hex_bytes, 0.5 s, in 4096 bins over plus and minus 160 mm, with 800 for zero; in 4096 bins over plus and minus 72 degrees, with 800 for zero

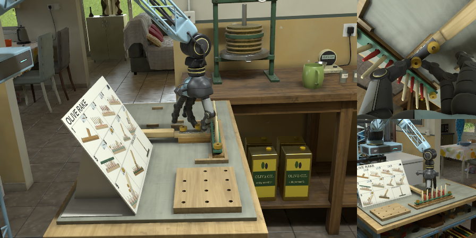R 49 484 1277, 1 100 0, -65 1 76, 22, tips 0 -25 176, 30 100 174, 0 21 178, -30 109 169. Base. Camera 565, -2 34 94, 100 5 0

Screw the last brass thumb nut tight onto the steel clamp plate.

7EF7FA8047F880BCB9D618007B381380081E7F08008618148007E281B800800800
